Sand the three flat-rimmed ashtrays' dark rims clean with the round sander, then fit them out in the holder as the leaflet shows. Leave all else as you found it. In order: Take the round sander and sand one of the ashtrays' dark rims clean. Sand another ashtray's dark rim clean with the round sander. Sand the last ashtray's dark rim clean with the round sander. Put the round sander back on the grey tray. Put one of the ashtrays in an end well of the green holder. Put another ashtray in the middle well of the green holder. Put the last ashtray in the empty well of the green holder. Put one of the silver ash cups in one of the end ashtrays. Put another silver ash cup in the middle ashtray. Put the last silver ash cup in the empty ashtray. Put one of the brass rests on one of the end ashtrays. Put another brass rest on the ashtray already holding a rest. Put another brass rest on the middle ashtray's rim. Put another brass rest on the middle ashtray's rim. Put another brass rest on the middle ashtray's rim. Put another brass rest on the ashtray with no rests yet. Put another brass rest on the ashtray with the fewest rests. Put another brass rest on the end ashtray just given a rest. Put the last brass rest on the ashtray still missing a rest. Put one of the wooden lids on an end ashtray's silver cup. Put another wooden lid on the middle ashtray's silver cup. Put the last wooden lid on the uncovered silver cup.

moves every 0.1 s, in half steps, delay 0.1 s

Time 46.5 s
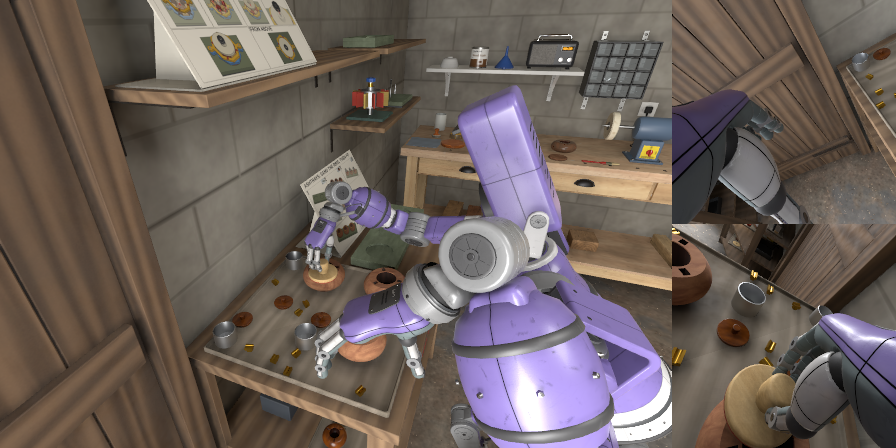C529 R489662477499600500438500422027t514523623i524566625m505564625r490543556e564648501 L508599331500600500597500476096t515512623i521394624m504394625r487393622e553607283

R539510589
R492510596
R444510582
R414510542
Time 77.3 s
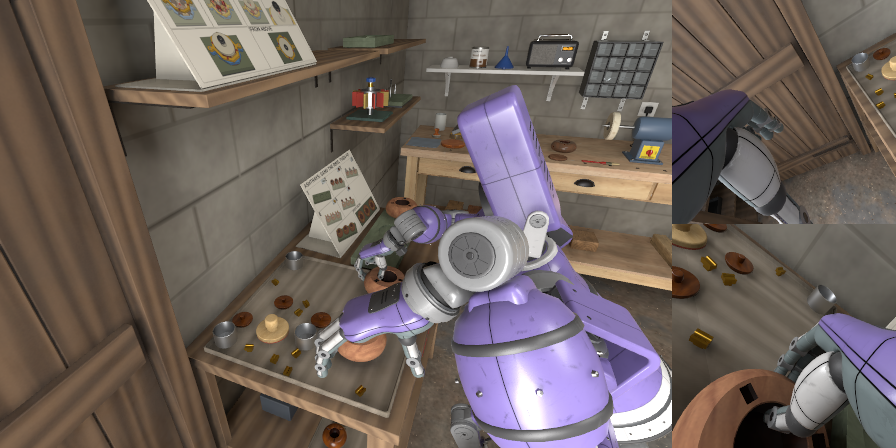C529 R524673475500600499408500540030t515523624i524567625m507568625r490541558e598652516 L507598332500600500597500476096t515512623i521394624m504394625r487393622e553607283

R510456547500508497500t504540484i498481494m499482493
R517468579499512499500t505541482i497481493m499481492r500501499
R524482599499514499500t504541482e589424533
R528488609499516499500r500501500e596402527
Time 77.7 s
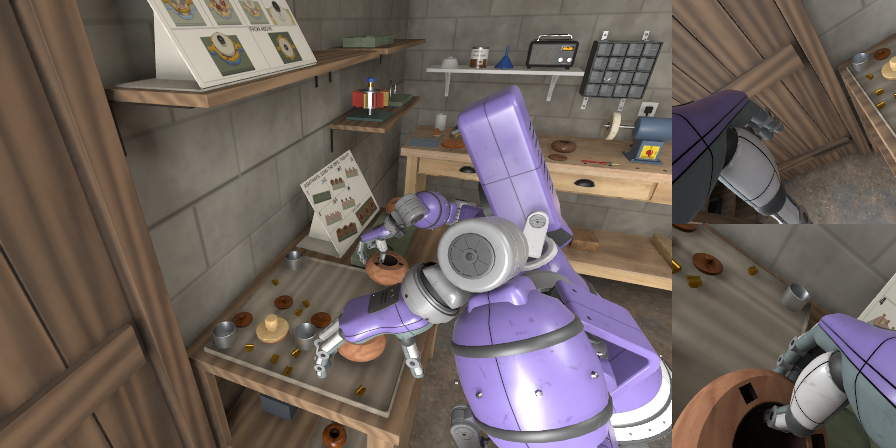C529 R527666488500600499411500546029t515523624i524566625m507567625r490542556e603645519 L507599332500600500597500476096t515512623i521394624m504394625r487393622e553607283

R528490612499518499500e597374518
R526490611500518497500e583340506
R525492606500516497500
R526488613499518499500
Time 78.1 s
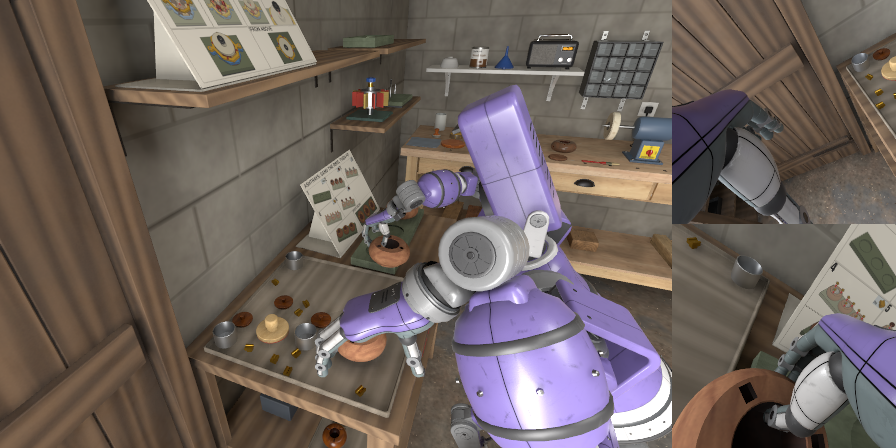C529 R532665508501600499416502555029t515523624i523567625m507567625r490543556e622619523 L508598332500600500597500476096t515512623i521394624m504394625r487393622e553607283

R528492612499518499500
R527494615499518499500
R528498612499518499500
R526500611499518499500
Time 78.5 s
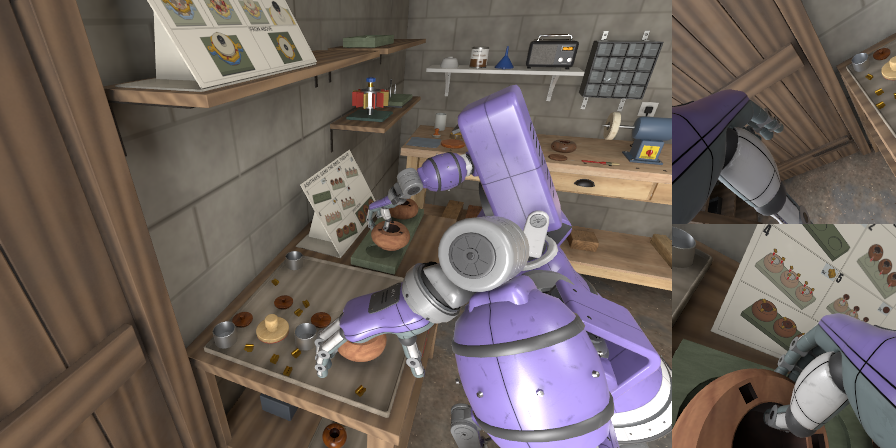C529 R538664534502600498425503566029t515523624i523566625m507567625r490543556e629599519 L508598332500600500597500476096t515512623i521394624m504394625r487393622e553607283

R528502612499518499500
R526506611500518497500
R522508593500516497500
R519510572500512497500
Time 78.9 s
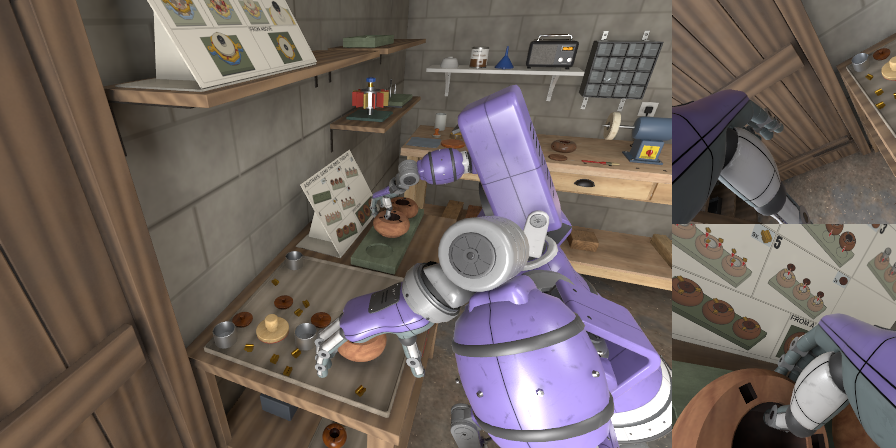C529 R543665558502600497434504575029t515523624i523567625m507567625r490543556e629599519 L508598332500600500597500476096t515512623i521394624m504394625r487393622e553607283

R512510543499506499500
R505510520
R501506504500502500500
R501502501
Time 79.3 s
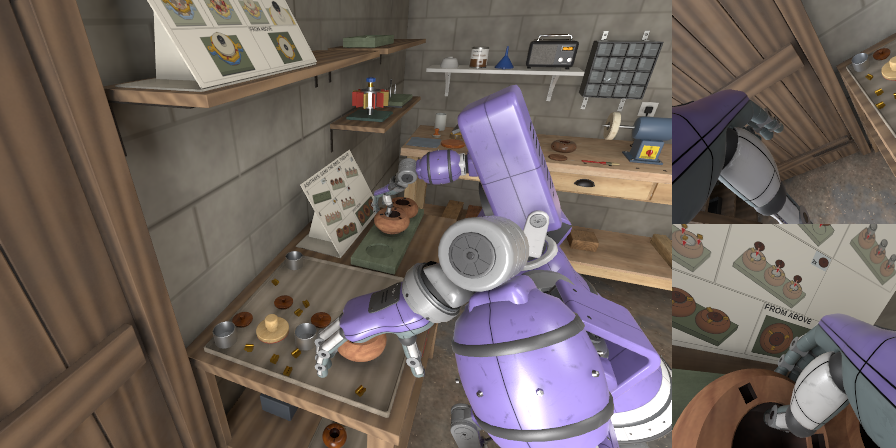C529 R545667566503600496437505578029t515523624i523566625m507567625r490543556e628603521 L508598332500600500597500476096t515512623i521394624m504394625r487393622e553607283

hold
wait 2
R500496497499500499500
R500498497
R500504500491498502500
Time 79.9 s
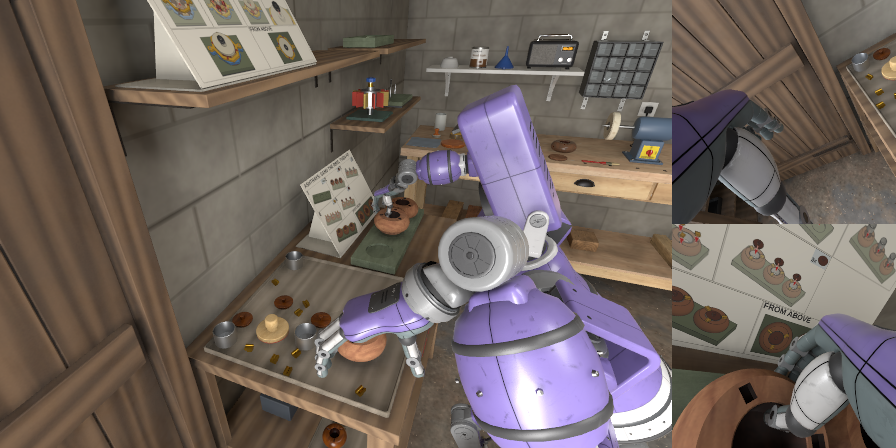C529 R545668566502600497438504578029t515523624i523566625m507567625r490543556e628603521 L507598332500600500597500476096t515512623i521394624m504394625r487393622e553607283

R501510501484498506500
R501510501487498506500
R503508500
R504504502
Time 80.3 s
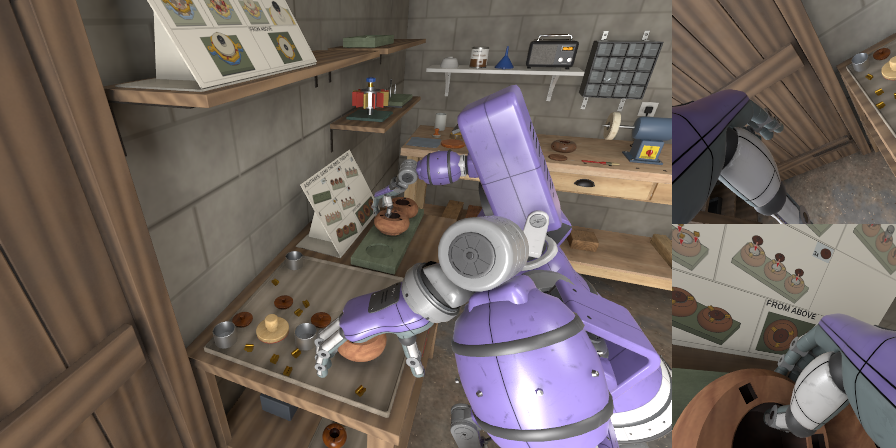C529 R545670566499599489437508577029t515523624i523566625m507567625r490543556e628604521 L508598332500600500597500476096t515512623i521394624m504394625r487393622e553607283

R507502505
R503500503502500496500
R499502499506500492500
R496504496506500492500
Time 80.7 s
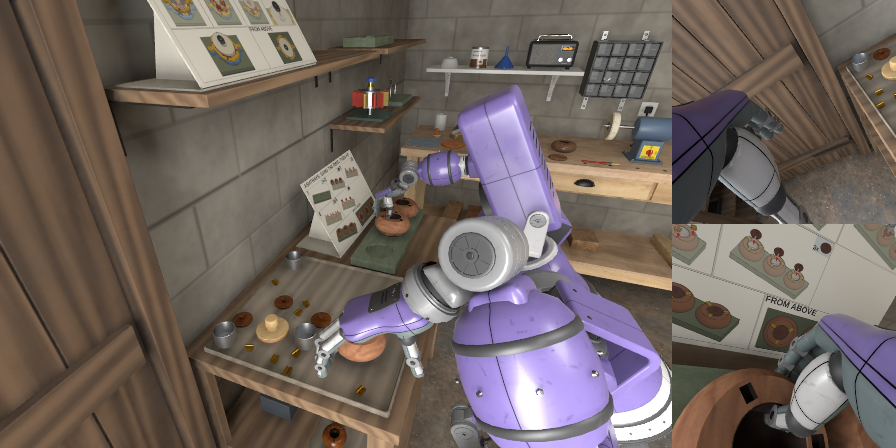C529 R546671567500599490437508577029t515523624i523566625m507567625r490543556e628604521 L508598332500600500597500476096t515512623i521394624m504394625r487393622e553607283

R496506496505500493500t504541482i498481494m499482493
R496504496
R497504497
R499500499499500499500
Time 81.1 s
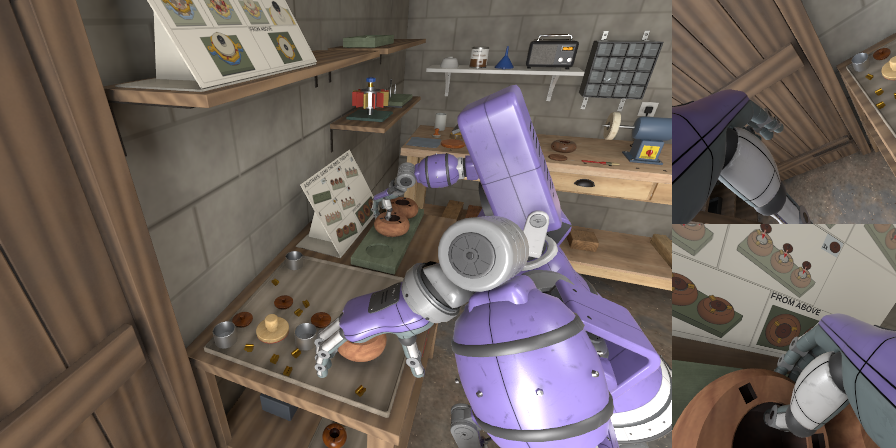C529 R545672566504600494437507577029t515523624i524567625m507568625r490543556e627606522 L507598332500600500597500476096t515512623i521394624m504394625r487393622e553607283

hold
R501498499
hold
R501500499500500500500t502531489i498486496m499486495
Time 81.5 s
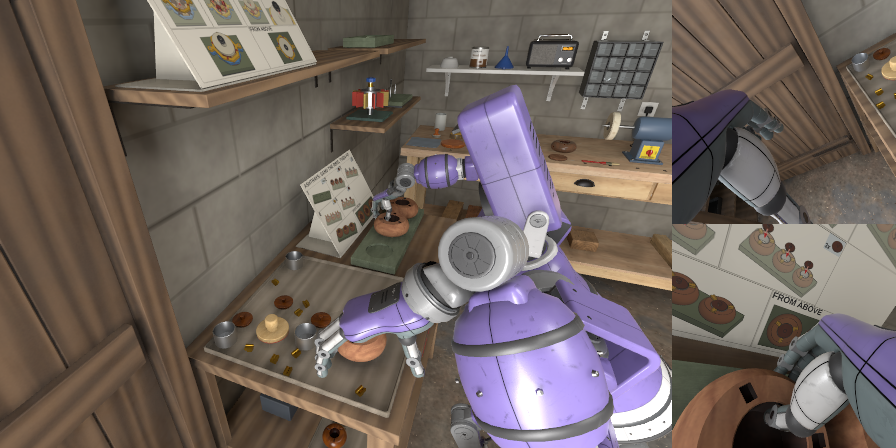C529 R545672566504600494437508577029t515523624i524567625m507568625r490543556e627606522 L507598332500600500597500476096t515512623i521394624m504394625r487393622e553607283

Rt500511498i499495499m500495499
Rt500499500i500501500m500501500
Rt500499500i500501500
Rt500499500i500502500m500502500
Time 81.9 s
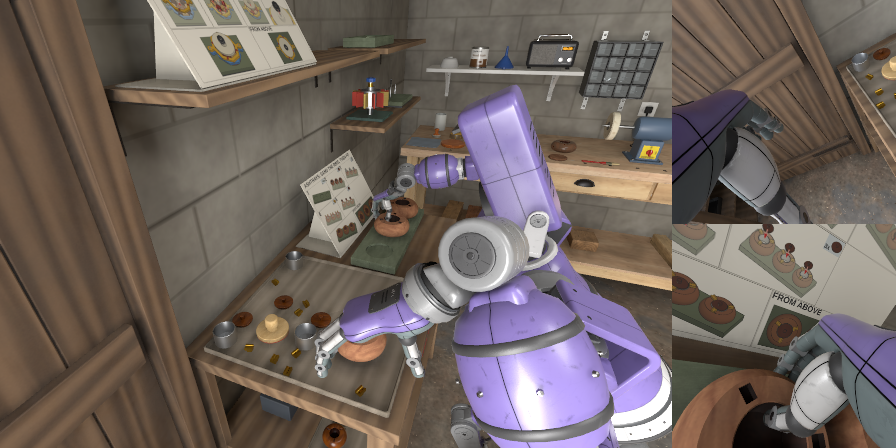C529 R545672566504600494437507577031t515522625i524567625m506568625r490543556e627606522 L508598332500600500597500476096t515512623i521394624m504394625r487393622e553607283

Rt500499500i500502500m500502500
Rt500495499i500506500m500506500r500499501
Rt500492499i500510500m500510500r500499505
Rt500494500i500507500m500508500r500497507
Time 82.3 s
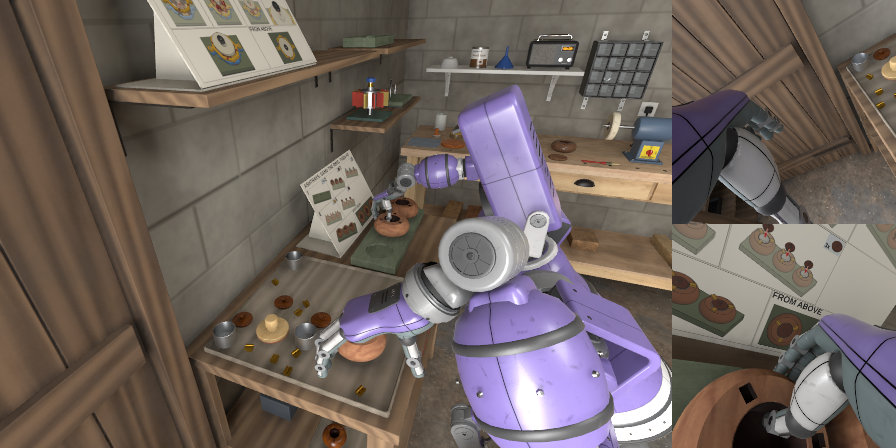C529 R545672566504600494437507577040t515518624i524572626m506573625r490543557e627606522 L508598332500600500597500476096t515512623i521394624m504394625r487393622e553607283

Rt500498500i500504500m500503500r500498507
Rr500499505
Rr500500503
Rt500501500
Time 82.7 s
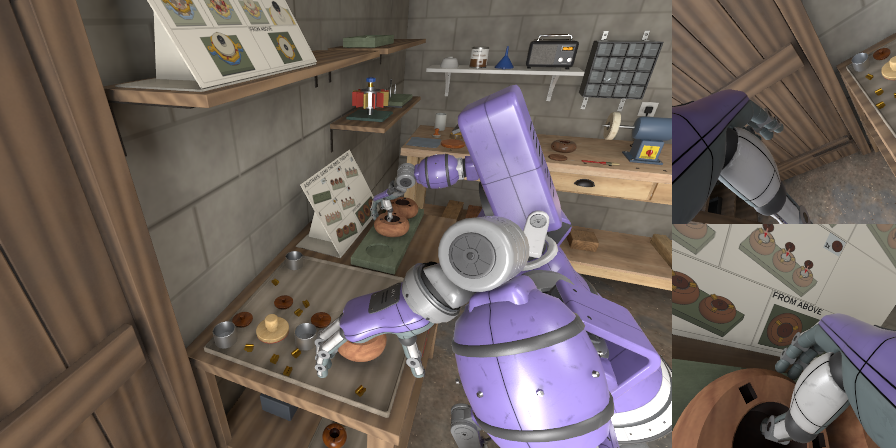C529 R545672566504600494437508577049t515514624i524578626m506579625r490540565e627606522 L508598332500600500597500476096t515512623i521394624m504394625r487393622e553607283

hold
hold
R500478500
R500454500t500497500i500503500m500503500
R499446496t500496500i500504500m500504500
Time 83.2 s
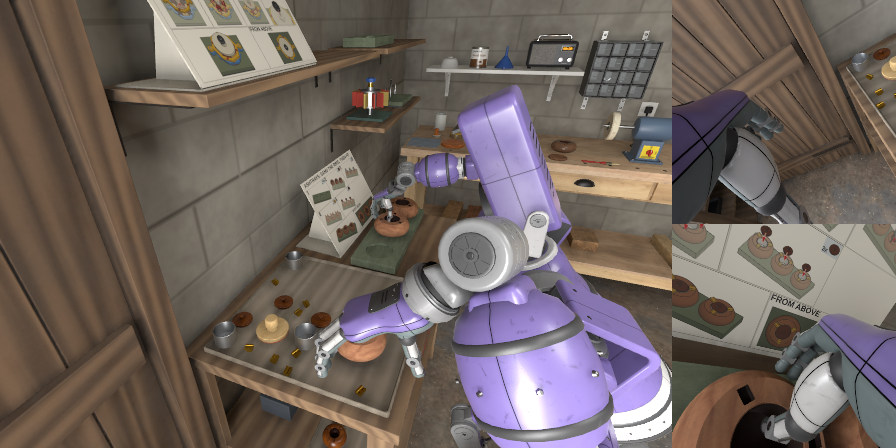C529 R545669566504600494437508577049t515515624i524578626m506579625r490540565e627606522 L507598332500600500597500476096t515512623i521394624m504394625r487393622e553607283

R495452486500496500500
R487462458500490500500
R480474432500486500500
R473486409501480501500
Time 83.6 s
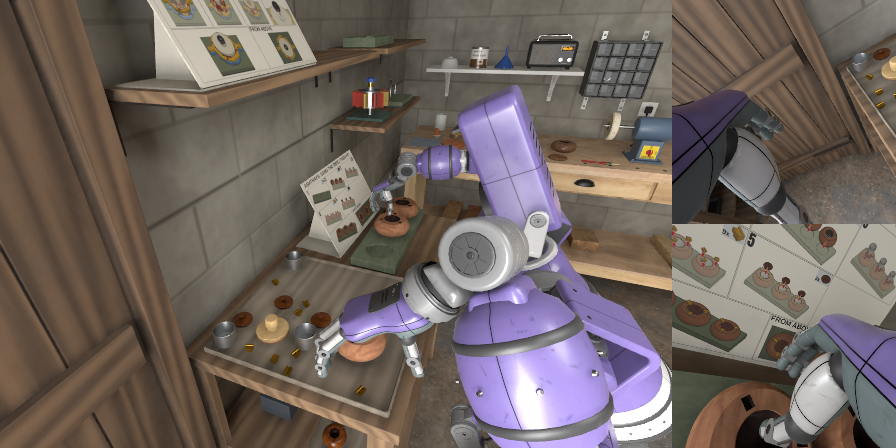C529 R543660560504600494433507574056t515511624i524582626m506582625r490540565e628602520 L508598332500600500597500476096t515512623i521394624m504394625r487393622e553607283

R469494399501478501500
R466498393500478500500
R468500392500476500500
R466500393499476501500
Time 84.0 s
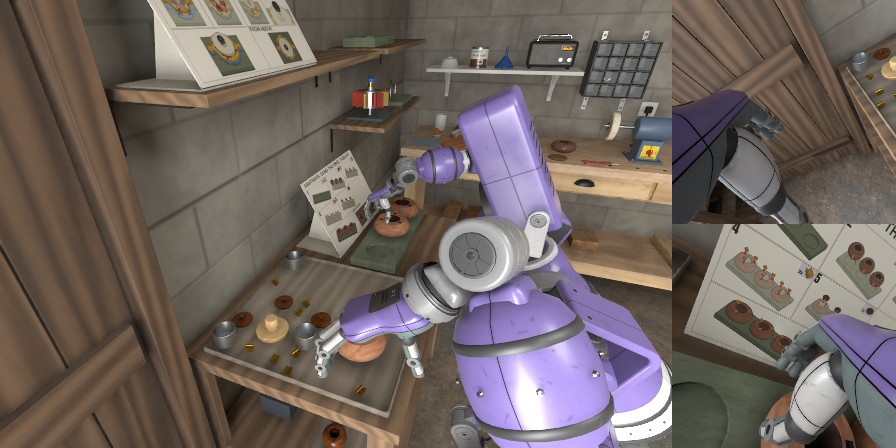C529 R537659538505600496423506563056t515511624i524582626m506582625r490540565e629599520 L508598332500600500597500476096t515512623i521394624m504394625r487393622e553607283

R468500395499476501500
R471502408499480501500
R477502424500484500500
R479502428500484500500e450644510
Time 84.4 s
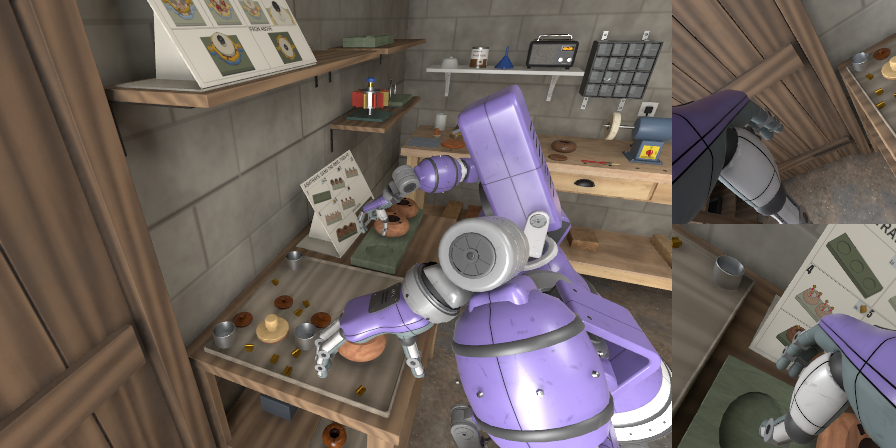C529 R531659518504600497414505550056t515511624i524582626m506582625r490540565e625608522 L508598332500600500597500476096t515512623i521394624m504394625r487393622e553607283

R475502418499482501500e434634498
R467496400501478501500e417600491
R467500388500476500500e405586483
R465498389501476501500
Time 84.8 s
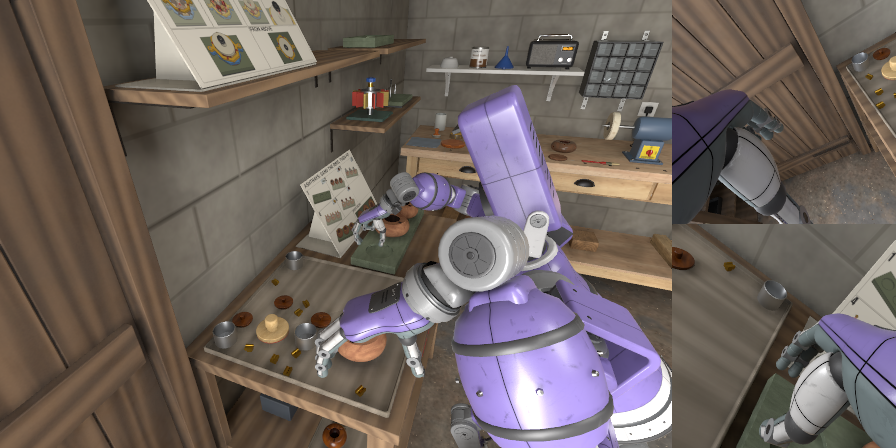C529 R525659499504600498407504538056t515511624i524582626m506582625r490540565e612634523 L508599332500600500597500476096t515512623i521394624m504394625r487393622e553607283

R467502390501476501500
R468502392500476500500
R467504390499476501500
R467504390499476501500
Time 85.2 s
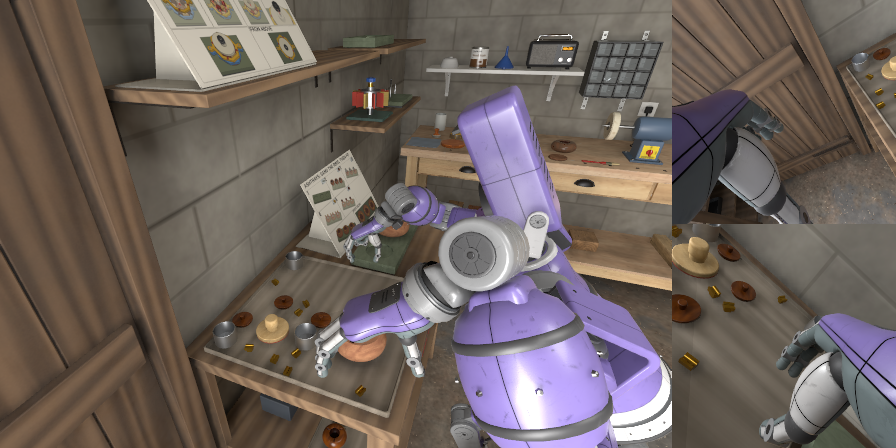C529 R518659476503600499402503521056t515511624i524582626m506582625r490540565e591646517 L508598332500600500597500476096t515512623i521394624m504394625r487393622e553607283

R468506392500476503500e419506460
R467506390500476503500e422496460
R468508392499478501500
R468508395499478501500
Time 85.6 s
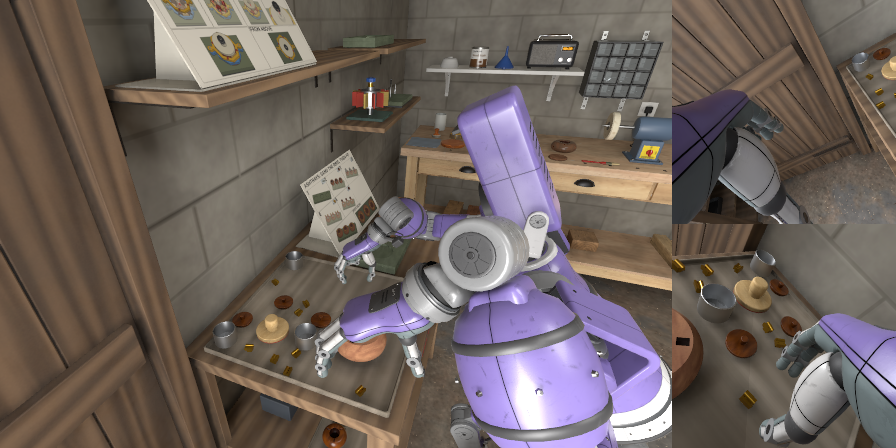C529 R512660456502600500400502506056t515511624i524582626m506582625r490540565e573649508 L508598332500600500597500476096t515512623i521394624m504394625r487393622e553607283

R467510390499476501500
R468510392500476503500
R469510396500478503500
R471510405500480503500
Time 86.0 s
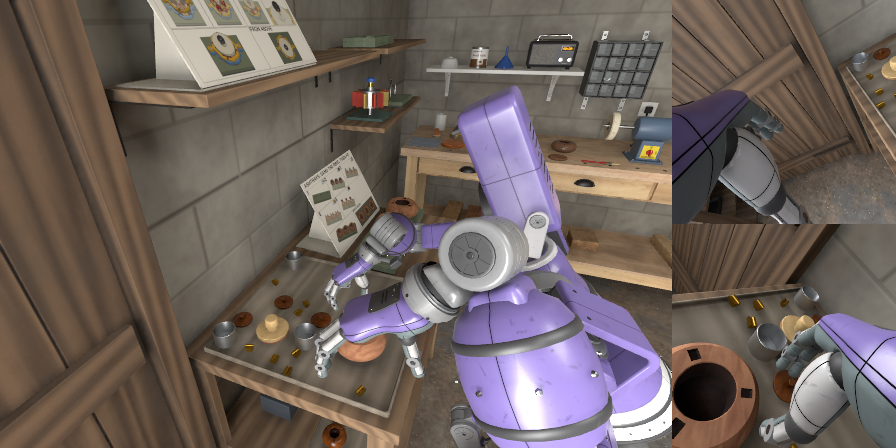C529 R504662430501600500401501487056t515511624i524582626m506582625r490540565e558652494 L508598332500600500597500476096t515512623i521394624m504394625r487393622e553607283

R477510424499482501500
R482506444499486501500
R490504468
R498502489
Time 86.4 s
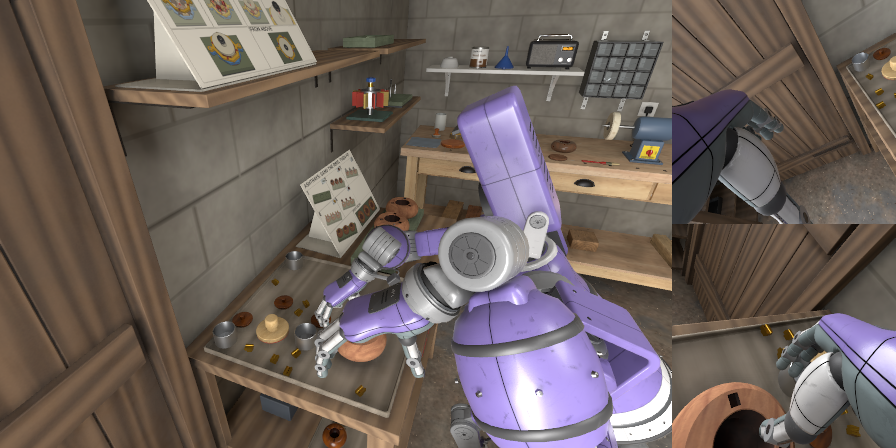C529 R499664416501600500403501476056t515511624i524582626m506582625r490540565e550652483 L508598332500600500597500476096t515512623i521394624m504394625r487393622e553607283

hold
hold
R499520501
R499540501
R500548503e519520512
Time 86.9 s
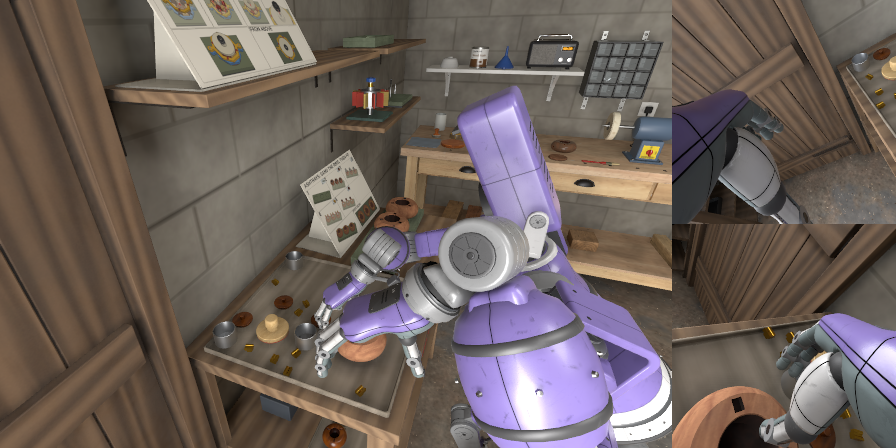C529 R499665415500600500403500476056t515511624i524582626m506582625r490540565e550653482 L508598332500600500597500476096t515512623i521394624m504394625r487393622e553607283

R501542501
R500532500
R501528499t500503500i500497500m500497500
R500518500t501507500
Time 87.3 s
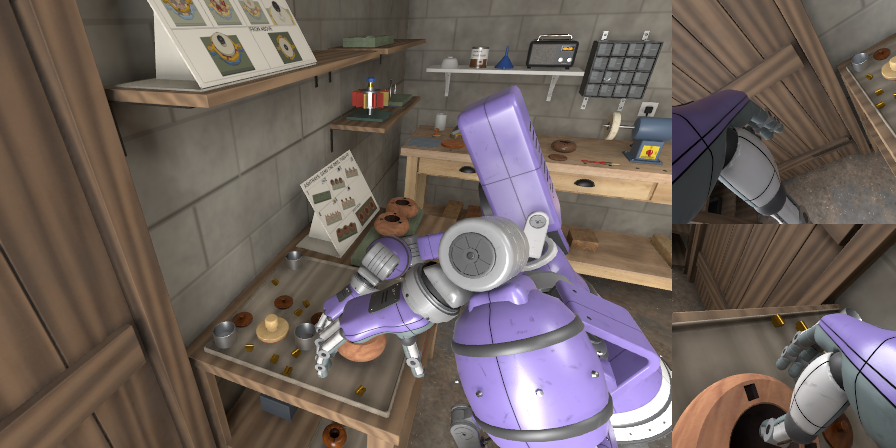C529 R499674415500600500403500476056t515511624i524582626m506582625r490540565e553657483 L508598332500600500597500476096t515512623i521394624m504394625r487393622e553607283

R500512500t500503500i500498500m500498500
Rt500506500i500497500m500497500
Rt500498500i499500500m500499500
Ri499500500
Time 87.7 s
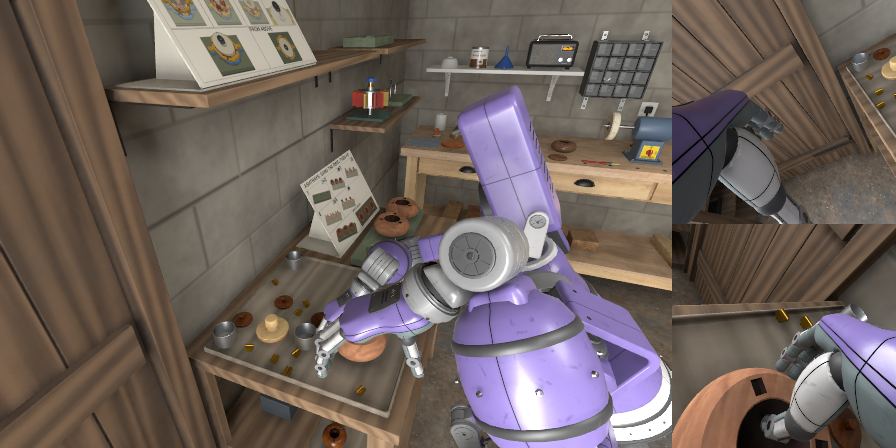C529 R499677415500600500403500476049t515516624i524579626m506579625r490540565e554659483 L508598332500600500597500476096t515512623i521394624m504394625r487393622e553607283

Rt500503500i500495500m500495500
hold
Rm500495500
Rt500504500i500494500m500495500
